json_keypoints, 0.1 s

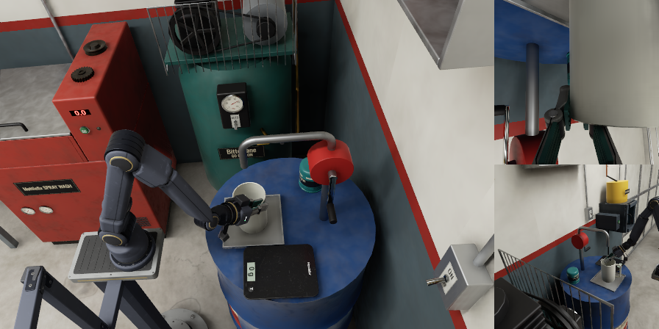R 496 117 143, 60 55 -57, -67 74 0, 10. Camera 535 -539 1073, -6 66 -75, 100 -1 -9
{"arm": {"points": [423.3, 50.8, 211.6, 505.9, 106.1, 142.7, 485.7, 128.3, 142.8]}}

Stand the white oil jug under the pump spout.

{"arm": {"points": [423.5, 50.9, 210.9, 516.1, 95.0, 141.7, 475.5, 139.4, 141.8]}}
